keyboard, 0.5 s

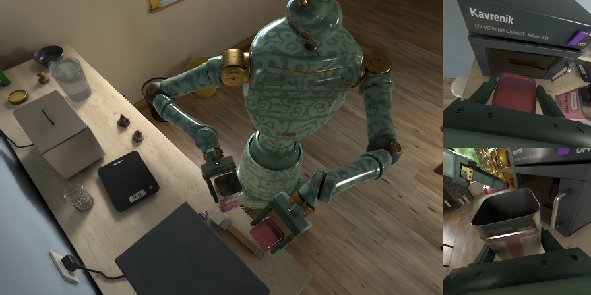R 17 822 402, 34 35 -87, -93 -1 -37, 73. L 116 763 250, -67 62 -41, -54 -2 84, 81. Camera 929, 0 81 59, 100 1 0

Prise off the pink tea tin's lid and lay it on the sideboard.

R> x10 L> d37 f76 s67 q9 x10
